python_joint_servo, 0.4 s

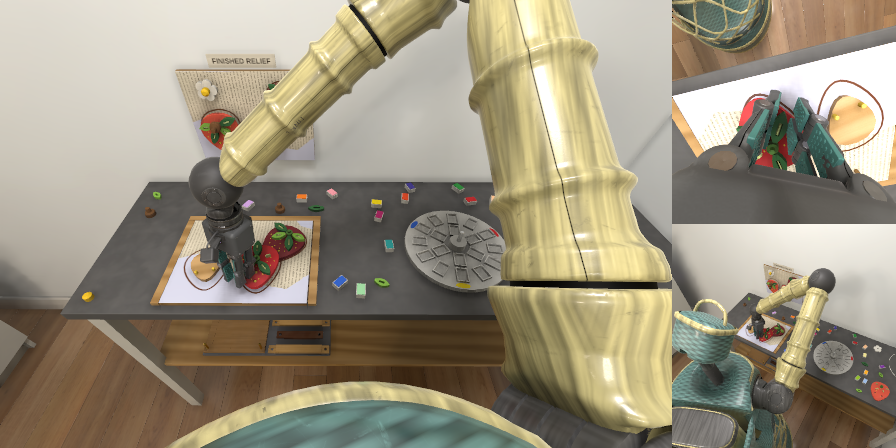R joints 126 19 47 121 116 46 129, 569 19 53, -6 7 -100, 78 62 0, 20. Torso joints 560. Base. Head -22 46. Camera 125 -30 610, 64 -26 -72, -37 -93 0
arm.servo_j([2.200, 0.327, 0.812, 2.106, 2.023, 0.809, 2.248])
arm.gripper.move(0.020)
torso.move(0.560)
base.move(0.000, 0.000, 0.000)
head.move(-0.383, 0.802)

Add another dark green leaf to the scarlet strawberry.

arm.servo_j([2.203, 0.329, 0.814, 2.106, 2.026, 0.812, 2.246])
arm.gripper.move(0.035)
head.move(-0.381, 0.802)
